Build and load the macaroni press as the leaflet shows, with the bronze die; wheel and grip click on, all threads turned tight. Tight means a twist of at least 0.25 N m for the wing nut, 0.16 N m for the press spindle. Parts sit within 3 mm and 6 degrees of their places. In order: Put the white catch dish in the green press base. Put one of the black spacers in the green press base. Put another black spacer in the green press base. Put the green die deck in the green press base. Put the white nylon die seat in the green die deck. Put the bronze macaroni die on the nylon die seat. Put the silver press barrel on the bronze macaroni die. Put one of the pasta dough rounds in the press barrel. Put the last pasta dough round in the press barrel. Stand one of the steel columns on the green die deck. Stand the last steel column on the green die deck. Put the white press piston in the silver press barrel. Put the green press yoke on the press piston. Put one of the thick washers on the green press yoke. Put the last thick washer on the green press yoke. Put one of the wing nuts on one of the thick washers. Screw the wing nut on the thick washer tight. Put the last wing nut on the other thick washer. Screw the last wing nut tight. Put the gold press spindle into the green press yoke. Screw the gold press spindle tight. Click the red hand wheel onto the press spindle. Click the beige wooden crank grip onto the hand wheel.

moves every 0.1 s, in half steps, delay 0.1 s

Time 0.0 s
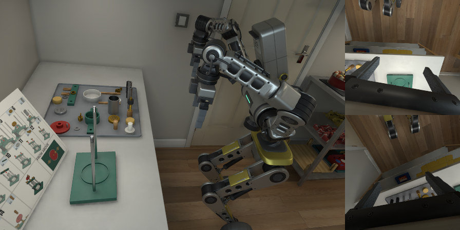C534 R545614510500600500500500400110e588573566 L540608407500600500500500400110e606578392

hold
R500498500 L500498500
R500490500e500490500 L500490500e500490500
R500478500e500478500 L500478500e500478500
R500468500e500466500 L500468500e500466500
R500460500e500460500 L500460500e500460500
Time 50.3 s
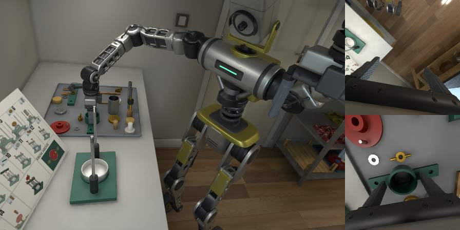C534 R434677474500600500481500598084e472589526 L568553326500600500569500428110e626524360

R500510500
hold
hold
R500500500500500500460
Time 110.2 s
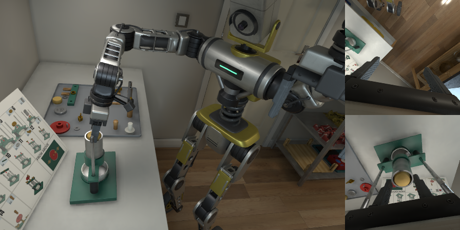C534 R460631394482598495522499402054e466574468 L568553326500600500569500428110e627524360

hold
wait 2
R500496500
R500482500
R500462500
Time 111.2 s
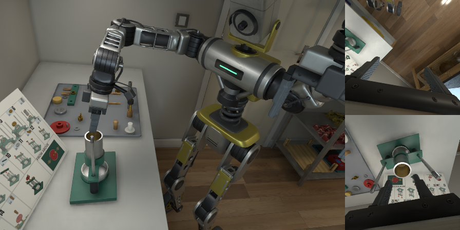C534 R459618394482598496520500402054e467569468 L568553326500600500569500428110e627524360

R453472575499560484500
R446518585498570483507
R443548588498574483500
R444556587495572483500
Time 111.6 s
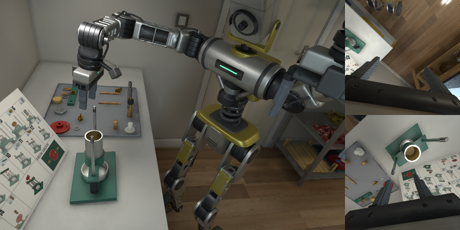C534 R450611409492600501479499402059e464567479 L568553326500600500569500428110e627524360

R444556584492570486500
R443556582490570487500
R443556579489572488500
R442556581486572488500
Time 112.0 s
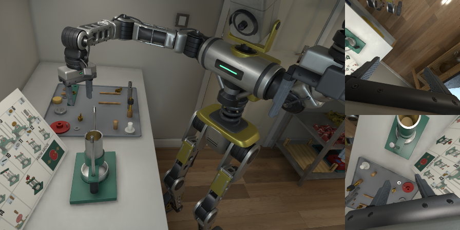C534 R438623427503600496433499426061e463574496 L568553326500600500569500428110e627524360

R442556581486570491500e513518574
R442556581485570493500e518514574
R440554579483572497500
R437554579484572498500
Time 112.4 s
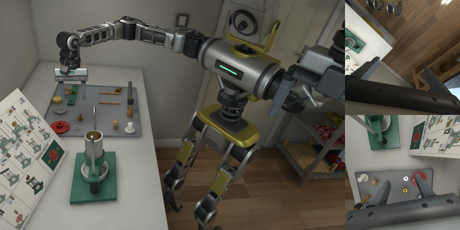C534 R426635444505598483404500471061e466578511 L568553326500600500569500428110e627524360

R436554581483570500500
R435556582483570502500
R435554582483572505500
R435554582484572507500
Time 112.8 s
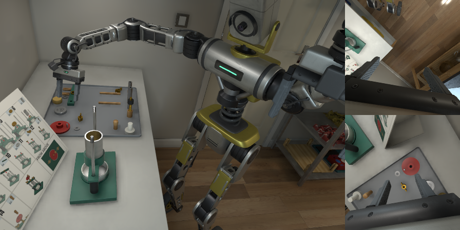C534 R412647461493596471403500523061e470582523 L568553326500600500569500428110e626524360

R432554585487570510500
R432554585487570512500
R432554588488572514500
R434554588490570515500
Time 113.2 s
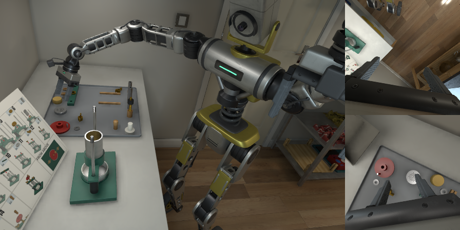C534 R398658479471591470428500569061e473584529 L568553326500600500569500428110e626524360

R439550581491564514500
R446544574495558513500e491516476
R461532554498544510500
R474520533498528507500
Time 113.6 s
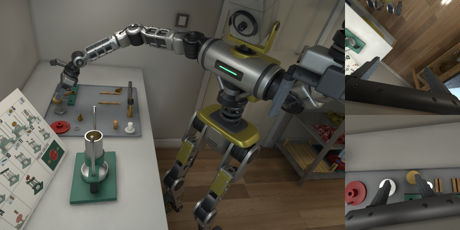C534 R385669498451586484469500595061e473588526 L568553326500600500569500428110e626524360

R487512515498514504500
R494504506
hold
hold
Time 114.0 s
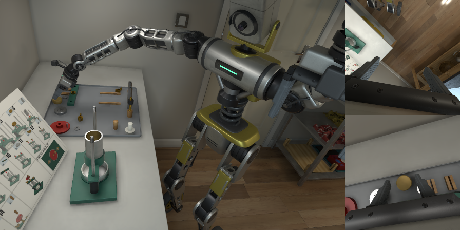C534 R381672502446584490482501598061e472590524 L568553326500600500569500428110e627524360

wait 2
R500510497
R499522499
R499530499
R500530500
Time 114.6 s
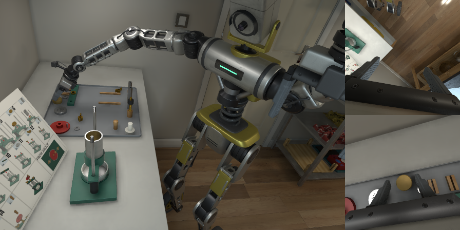C534 R381674502446584490481500598061e471592522 L568553326500600500569500428110e627524360

R500524500
R500518500
hold
hold
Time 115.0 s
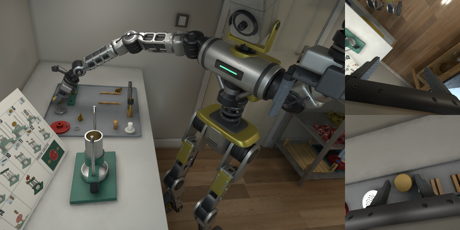C534 R381679502446584489481500598061e471595520 L568553326500600500569500428110e627524360

hold
R500500500501500499497
R500500500501500499496
R500500500
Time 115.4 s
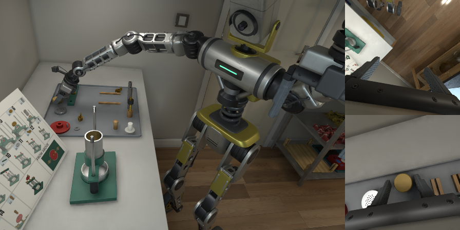C534 R381679502447584490481500598058e471595519 L568553326500600500569500428110e627524360

R500500500500500500497
hold
R500500500500500500497
hold
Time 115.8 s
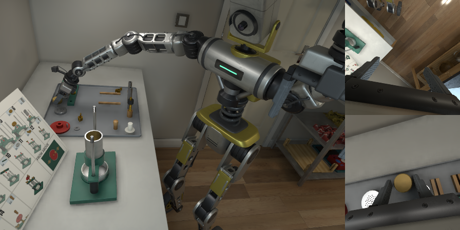C534 R381679502447584490481500598054e471595519 L568553326500600500569500428110e627524360

R500500500500500500497
hold
R500500500500500500497
hold
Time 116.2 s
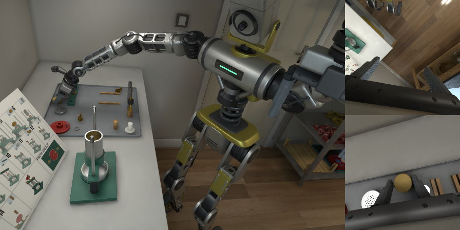C534 R381679502447584490481500598048e471595519 L568553326500600500569500428110e627524360

R500500500500500500497
hold
hold
hold
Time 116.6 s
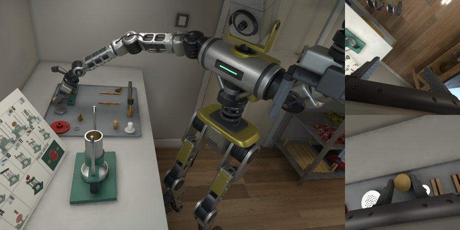C534 R381679502447584490481500598042e471595519 L568553326500600500569500428110e627524360

R500500500500500500497
R500500500500500500496
hold
hold
R500482500
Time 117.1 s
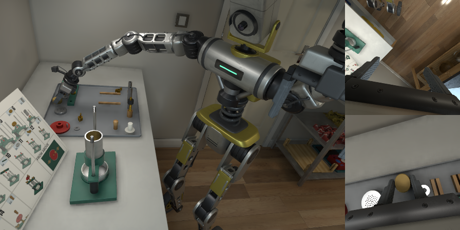C534 R381679502447584490481500598039e471595519 L568553326500600500569500428110e627524360

R503460497
R516438482500494500500
R532426458500486500500
R551426435500480500500
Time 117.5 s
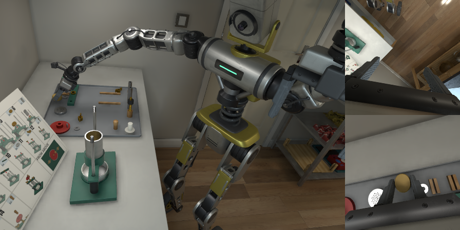C534 R382672500447584489480500598039e472590524 L568553326500600500569500428110e627524360

R565432418500474500500
R571436410500472500500
R573436408499472499500
R574436407499472499500
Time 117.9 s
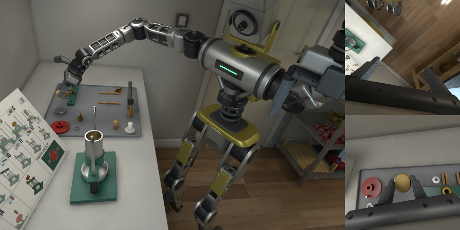C534 R395657484449584481463499593039e476582534 L568553326500600500569500428110e627524360

R574436407500470500500
R574436407500470500500
R574436407499470499500
R574436410499472499500
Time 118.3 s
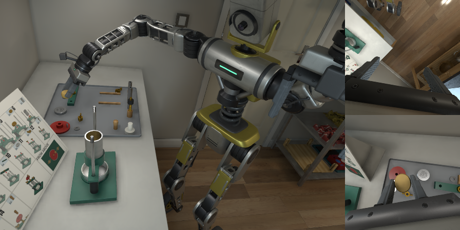C534 R411643465454584470445499583039e478580537 L568553326500600500569500428110e627524360

R574436410499472499500
R576436408500472500500e479492473
R576438408500470500500e474488464
R574436410500470500500e471490458
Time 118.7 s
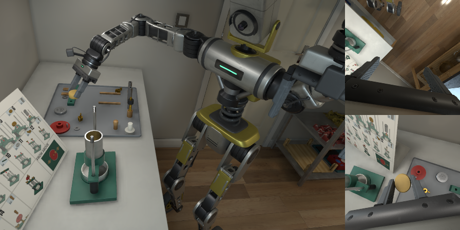C534 R427629446462584461429500570039e476579533 L568553326500600500569500428110e627523360

R573438411499472499500e471490450
R574436410499472499500e472484441
R574436410500472500500e470480431
R575436411500472500500e472480424
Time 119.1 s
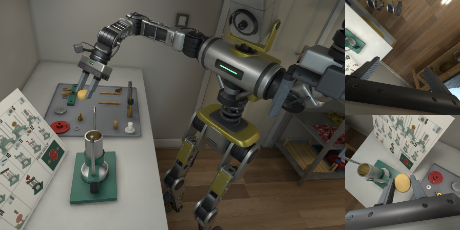C534 R442616426471584454416500554039e470576523 L568553326500600500569500428110e627523360

R574442412500472500500e476478423
R568472418499474499500e482484426
R558512431499478499500
R531556448500486500500
